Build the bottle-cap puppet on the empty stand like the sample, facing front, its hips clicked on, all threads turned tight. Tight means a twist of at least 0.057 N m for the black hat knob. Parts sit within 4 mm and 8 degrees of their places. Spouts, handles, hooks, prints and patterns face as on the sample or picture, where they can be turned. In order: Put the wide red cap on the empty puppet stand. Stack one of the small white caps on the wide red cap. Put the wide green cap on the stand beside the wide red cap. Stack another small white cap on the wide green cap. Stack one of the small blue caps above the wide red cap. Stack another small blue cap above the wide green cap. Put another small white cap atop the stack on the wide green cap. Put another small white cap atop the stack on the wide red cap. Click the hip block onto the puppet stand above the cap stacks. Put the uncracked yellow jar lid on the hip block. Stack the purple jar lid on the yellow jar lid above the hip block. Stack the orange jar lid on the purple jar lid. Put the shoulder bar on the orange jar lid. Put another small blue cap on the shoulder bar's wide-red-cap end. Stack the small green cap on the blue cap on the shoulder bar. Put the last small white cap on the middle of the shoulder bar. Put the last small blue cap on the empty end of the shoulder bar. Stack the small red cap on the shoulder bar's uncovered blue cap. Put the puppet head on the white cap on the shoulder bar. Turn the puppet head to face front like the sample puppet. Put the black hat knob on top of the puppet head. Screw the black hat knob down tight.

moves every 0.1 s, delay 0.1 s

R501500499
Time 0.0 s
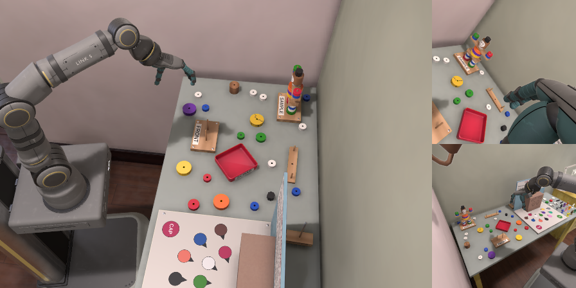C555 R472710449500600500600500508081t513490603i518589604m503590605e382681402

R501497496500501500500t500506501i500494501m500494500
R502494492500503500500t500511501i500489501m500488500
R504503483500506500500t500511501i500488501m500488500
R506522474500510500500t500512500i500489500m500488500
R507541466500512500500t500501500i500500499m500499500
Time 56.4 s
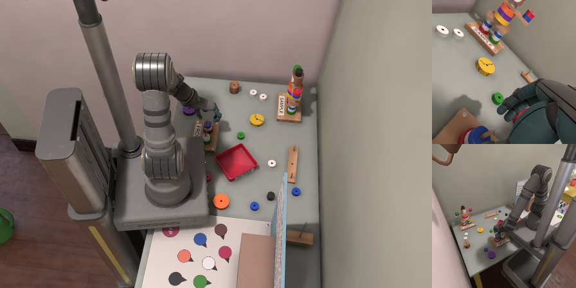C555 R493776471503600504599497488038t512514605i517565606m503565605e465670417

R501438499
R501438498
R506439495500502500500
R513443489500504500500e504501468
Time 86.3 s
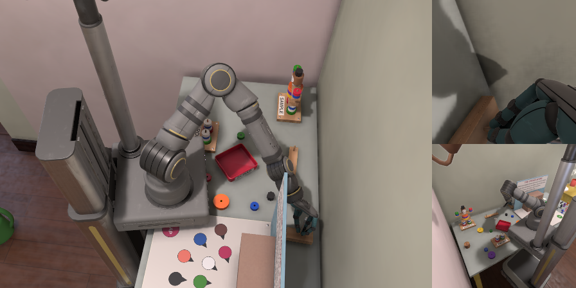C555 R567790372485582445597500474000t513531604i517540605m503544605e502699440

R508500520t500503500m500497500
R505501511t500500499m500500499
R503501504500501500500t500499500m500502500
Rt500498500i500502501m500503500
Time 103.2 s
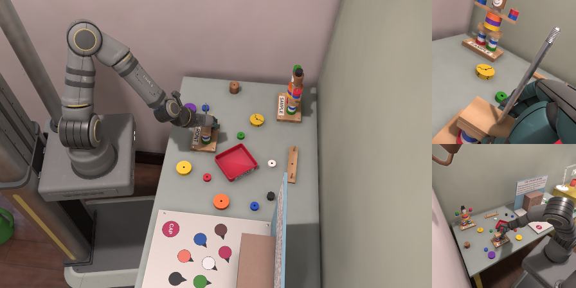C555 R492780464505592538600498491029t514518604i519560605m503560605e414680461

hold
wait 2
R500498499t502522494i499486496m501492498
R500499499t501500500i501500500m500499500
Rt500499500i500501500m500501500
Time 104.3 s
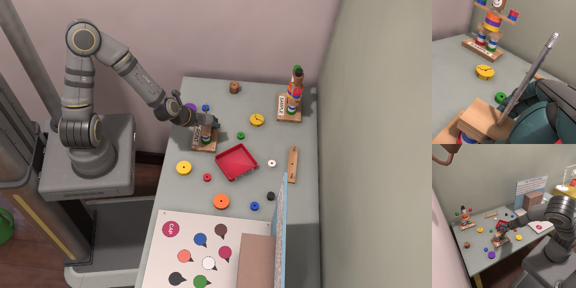C555 R492780464505593537600499490036t513515604i519563605m503563606e413680460

Rt500497500i499503500m501502500
R501497499m501500499
R501488499t500501500
R499478497498501501500t500497500i500503500m500504500e487481469
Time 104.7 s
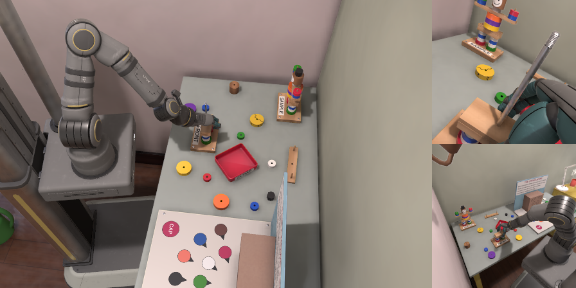C555 R492780464505593537600499490045t513510604i518568605m503568606e413679460

R495471492494504501500t500491500i500509500m500510500
R491471485489507501500i500509500
R488479480485510503500
R485489476483511504500
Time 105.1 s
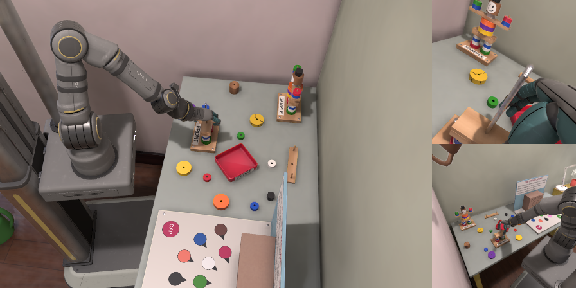C555 R491771462506595532599498487058t513504604i518575606m504575605e407672446

R485497475482512506500
R484499475481512506500
R485499475481513506500
R485499475481513506500
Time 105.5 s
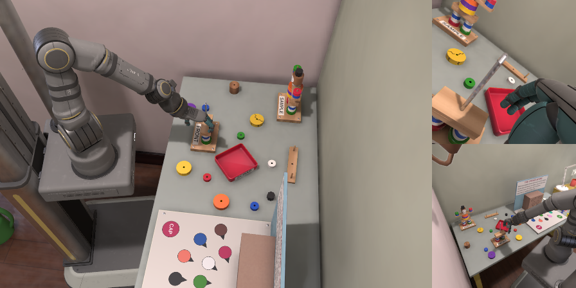C555 R486769453503599511596500473063t513501604i518577606m504577605e403669436

R486499475481513507500
R486500474482512508500
R486501474482512509500e518498492
R486501474483512510500e514501503
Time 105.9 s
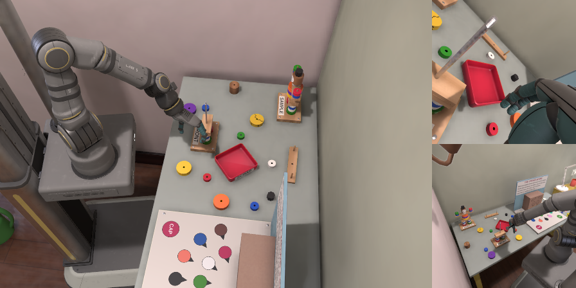C555 R480768443495599488591499459063t513501604i518577606m504577605e403669436

R487507475483512510500e509507528
R487517476484512510500
R490533482488509508500
R494544488493506505500
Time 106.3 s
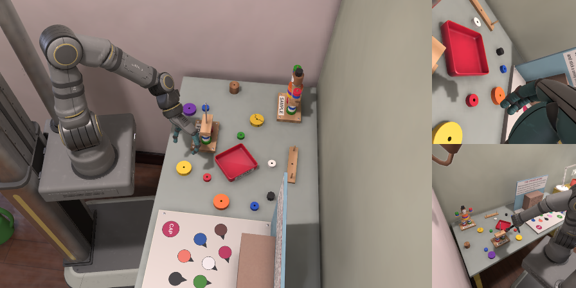C555 R475770434482594470584499446063t513501604i518577606m504577605e407671443

R498545494
R499537497
R500523499
hold
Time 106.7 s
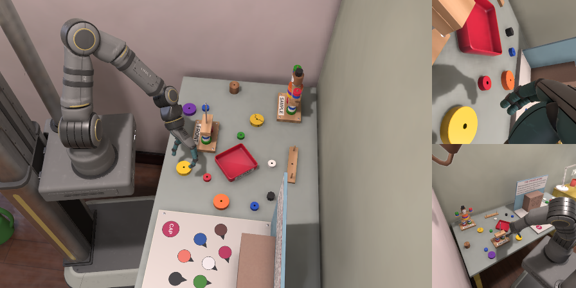C555 R473784431476590465581499442063t513501604i518577606m504577605e412681462

hold
hold
R501505499500500501500
R501512500
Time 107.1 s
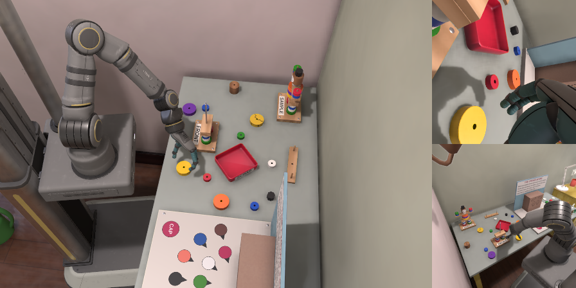C555 R473788431476591465581499442063t513501604i518577606m504577605e413683464

R501518500
R501521500501500500500t500504500i500498500m500497500
R501520499t500506500i500496500m500495500
R501517499i500496500m500495500
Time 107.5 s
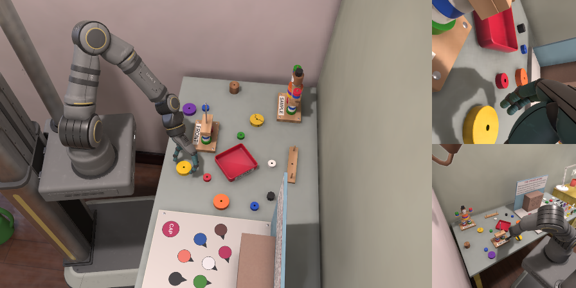C555 R473794431475591466581500442060t513503604i518576605m504576605e416687468

R500511499t500506500i500496500m500495500
Rt500505500i500496500m500495500
Rt500505500i500496500m500495500
R500501499t500505500i501495500m500495500
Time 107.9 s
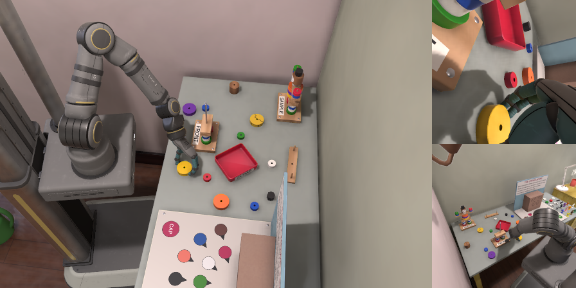C555 R474797431476591466581500442050t513509604i517573605m504570605e417690471

Rt500499500m500501500
R500499499m500501500
R500491500i500495500
R500479500i500495500
R501463499t500503500i500499500m500499500
R501450500t500508500i500498500m500498500
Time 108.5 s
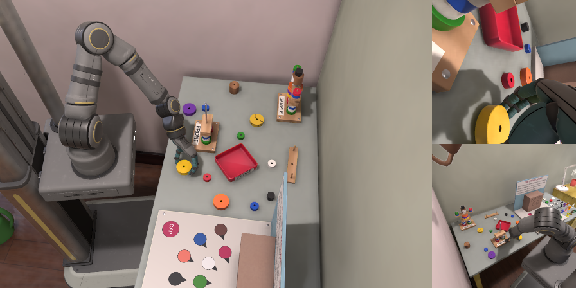C555 R474795431476591466581500442050t513508604i518569605m503571605e416688469

R503443503500498500500t500510500m500497500
R505441509500496500500i500496500
R510444518499492500500i500495500
R515447528499488501500t500506499m500497499
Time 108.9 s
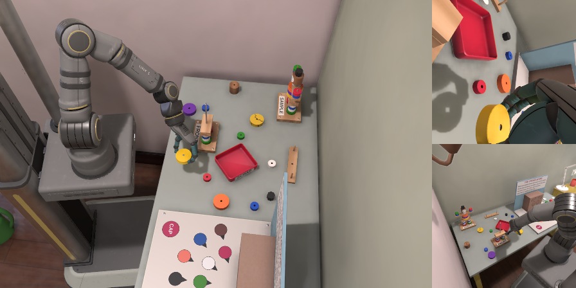C555 R474776432476591466583500444047t513511605i518570605m503570606e409675454

R520450537499484500500
R523452541500482500500
R524454543500481500500
R525454544500481500500
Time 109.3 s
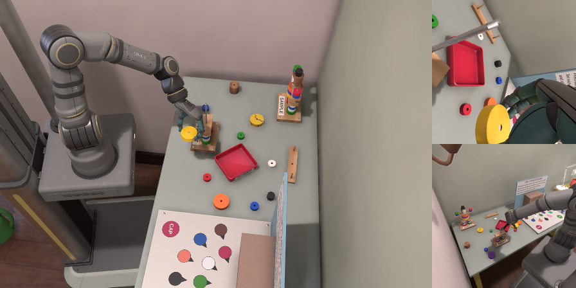C555 R480759444482591462591500458047t513510604i518569606m503569605e407670439

R524456544500482500500
R523460541500483500500
R518475533500486500500
R513490524500489500500
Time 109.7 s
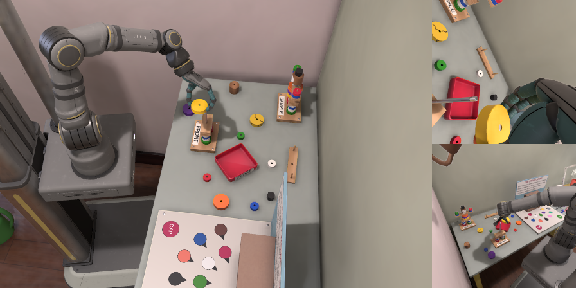C555 R489743459491591459598500479047t513510604i518569606m503569605e407670439

R508500513
hold
hold
hold
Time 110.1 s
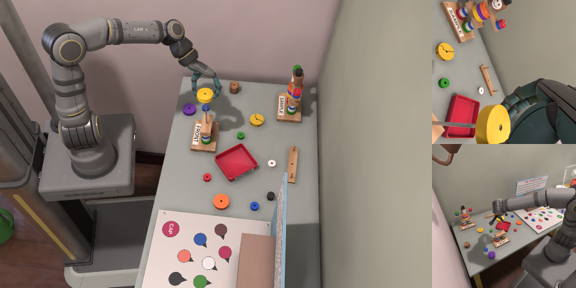C555 R492741465495591458599500488047t513510604i518569606m503569605e407671444

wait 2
R500508498502500499500
R500516498503500499500
R500523498503500498500
R500524498t501507500m500498500
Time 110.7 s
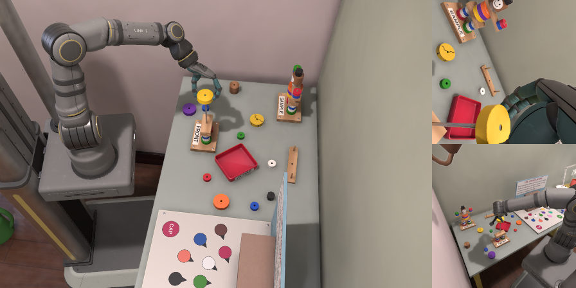C555 R492742465495591459599500488047t513510604i518569606m503569605e407671443

R501519498501500499500
R501514498
R501507499501500500500
hold
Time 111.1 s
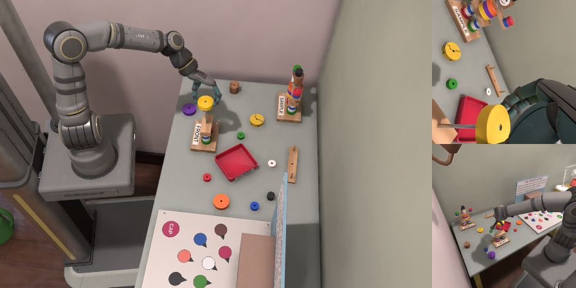C555 R492751465496592461599499488047t513510605i518569606m503569605e407672447

hold
hold
R500508499
R500519499
R500533499
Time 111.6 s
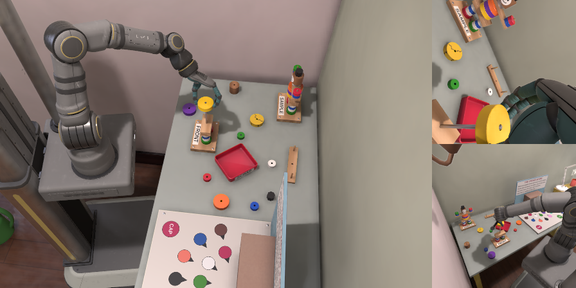C555 R492751465497592462599499488047t513510605i518570606m503569605e407672447

R501542499
R501546499
R501544499
R500535499
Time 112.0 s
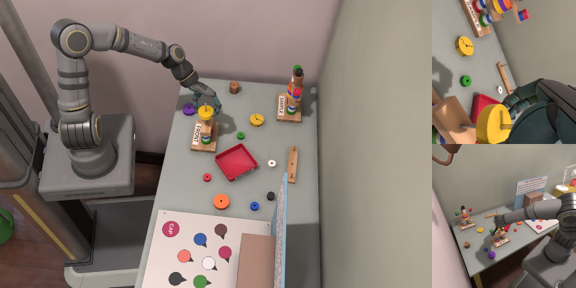C555 R492765465496592461599499488047t513510605i518570606m503569605e408677457

R500525499t501505500i499496500
R500513499t500502500i500499500m500499500
R501505499t500499500i500501500m500501500
Rt500499500i500501500m500502500
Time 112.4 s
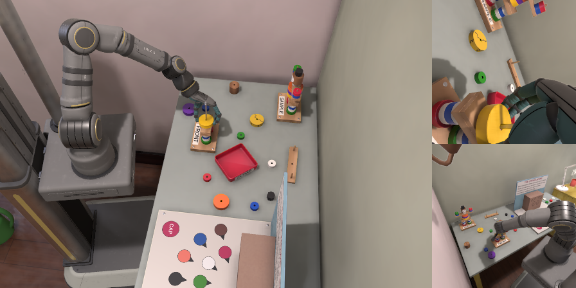C555 R492775465496592461599499488047t513510605i518570606m503569605e410682464

Rt500498500i500502500m500503500
Rt500498500i500503500m500503500
Rt500494500i500505500m500505500
Ri500504500
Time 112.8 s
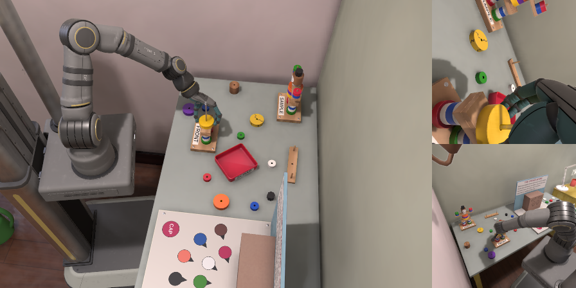C555 R492775465496592462599499488051t513508605i518572606m503572605e410682464

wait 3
Rt499500500
hold
hold
R501492502
R503487508500502500500t500498500i500502500m500502500
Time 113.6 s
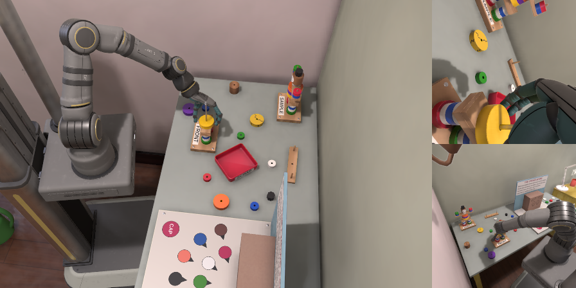C555 R492775465497592462599499488060t513503605i518576606m503576605e410682464

R507490523500505500500
R510501539499508500500t500499500
R507513552498511501500
R499519555498512501500
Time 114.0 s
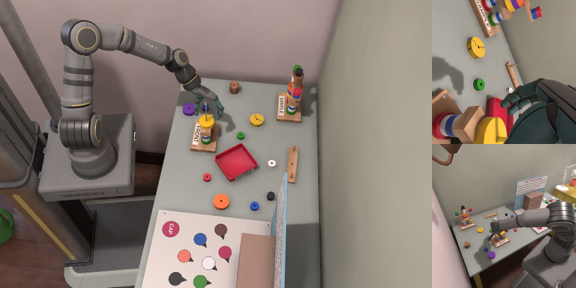C555 R494773471495592462599499483064t512501605i518578606m503577605e411683465

R483521550499514502500
R469521543499514501500
R457519532499513501500
R453518524499511501500
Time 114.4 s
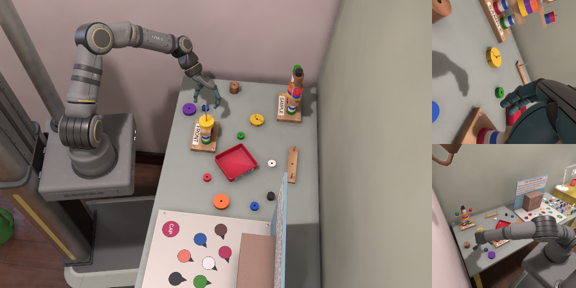C555 R491778488488591461595499470064t512501605i518578606m503577605e414695476

R462518514500508501500e484511509
R476519507500505501500
R490514502
hold
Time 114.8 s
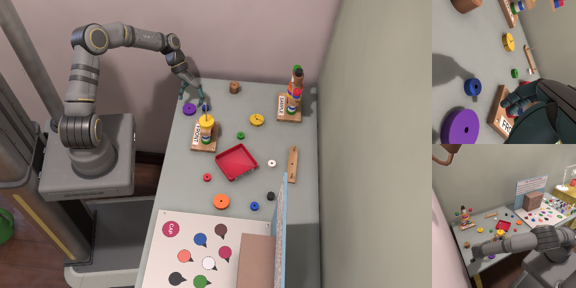C555 R476786496482591462591500458064t512501605i518578606m503577605e409700480

hold
hold
R502505499
R502510499
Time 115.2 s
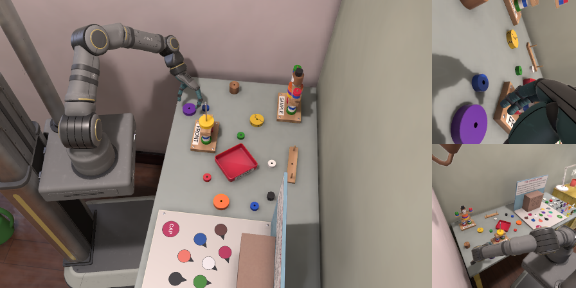C555 R475788496482590462590500457064t512501605i518578606m503577605e409701480

R502517500
R501519500t500502500i500499500m500497500
R501519499t500504500i500496500m500495500
R501516499
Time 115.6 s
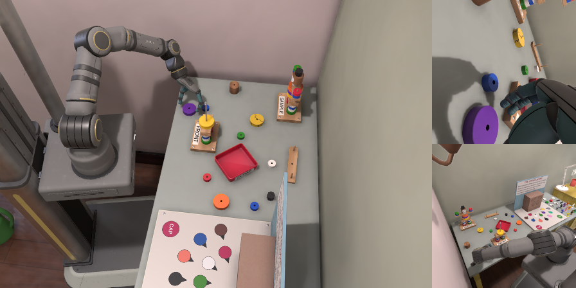C555 R475794496482590461590500457062t512502605i518577606m503576605e410704482

R501511499t500504500i500496500m500495500
R500505499501501499500t500504500i500496500m500495500
R500501499t500504500i500496500m500495500
Rt500504500i500496500m500495500
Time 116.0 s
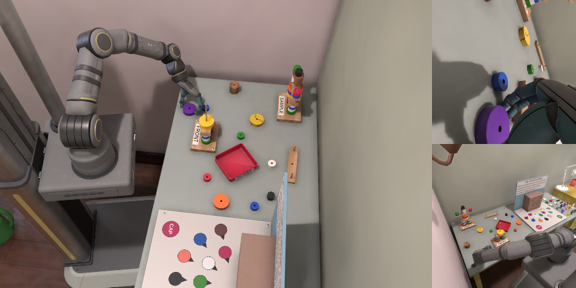C555 R475797496482591462590500457053t513506605i518573606m503571605e411707483

Rt500504500i500496500m500495500
R500498499t500499500i500496500m501500500
R500490499i500496500m500501500
R500479499i500495500
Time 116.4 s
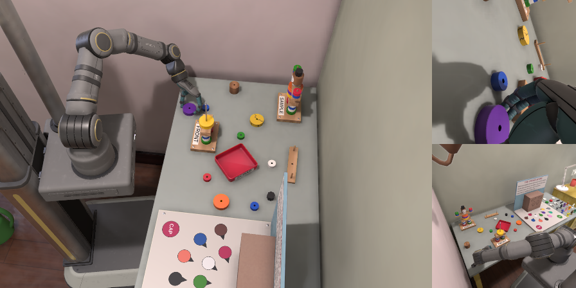C555 R475797496482591462590499457049t513508605i517570606m503568606e410706483

R501464500t500502500i500500499m500499500
R501452499500499501500t500507500i500498500m500497500
R502444496500498501500t501509500
R504441491500496500500i500496500m500497499
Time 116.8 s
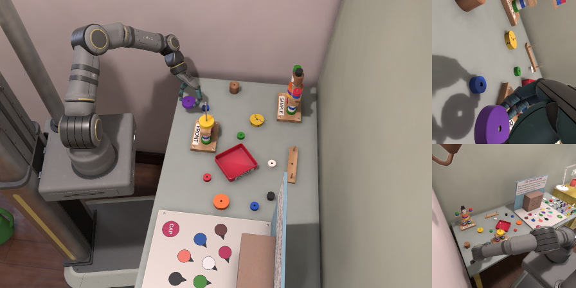C555 R475785497482591462590500457048t513508605i518569605m503568606e409700480

R509443482499491500500i500495499m500496499
R514446473499486500500t500506499
R519449465499481500500i500495500
R521452461500479500500i500496500
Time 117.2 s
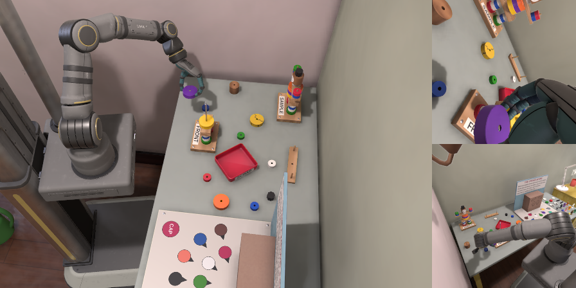C555 R478767492486591461594500465047t513508605i518568605m503567605e407687470

R521453459500478500500
R521455458500478500500
R521456458500478500500
R520461461500480500500
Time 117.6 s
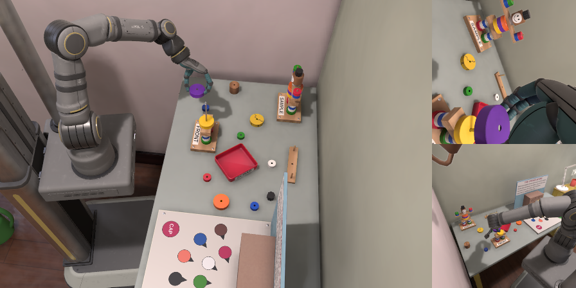C555 R486748476498591458600500494047t513508604i518568605m503567605e406674451

R516475468499484500500
R512490477499488500500
R507500487
R503501494500497500500
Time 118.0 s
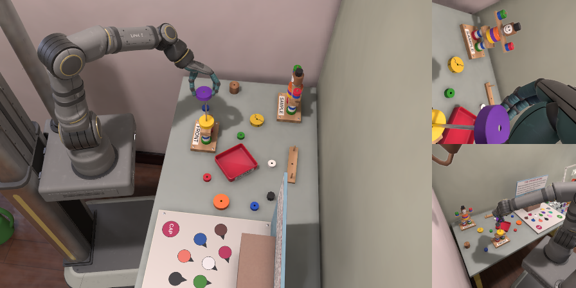C555 R491740466505591458599500512047t513508604i518568605m503567605e410668430

hold
hold
hold
R501508499501500500500
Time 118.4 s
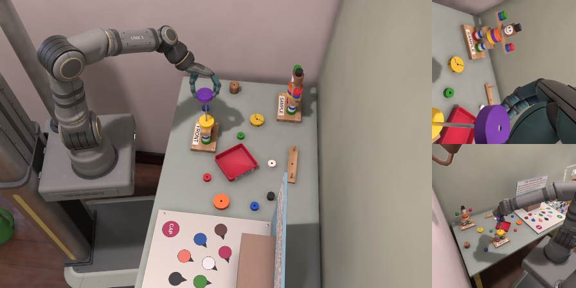C555 R492741465506591458599500515047t513508604i518568605m503567605e410668428

R502517498503500500500
R502524497504500500500
R502525498
R501520499502500500500
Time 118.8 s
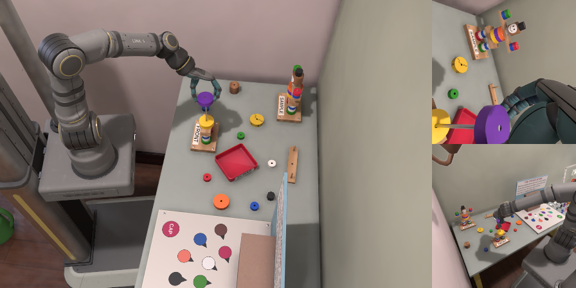C555 R493746465506592461599499515047t513508604i518568605m503567605e410668430

R501514499
R501507499
hold
hold
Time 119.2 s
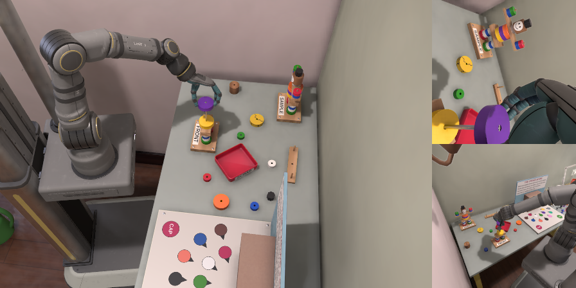C555 R493751465506592462599499515047t513508604i518568605m503567605e409669434

hold
R500507499
R500516500e496503518
R500528499
R501536500
